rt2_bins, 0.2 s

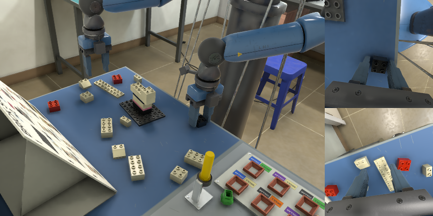R 338 -290 61, 0 0 -100, -99 17 0, 52. L 223 86 17, 0 0 -100, -97 24 0, 42. Base. Camera 785 457 539, -58 -55 -59, -72 69 7

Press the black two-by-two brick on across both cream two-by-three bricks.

0 128 128 128 128 128 128 115 128 128 127 128 128 128 142 128 128 128
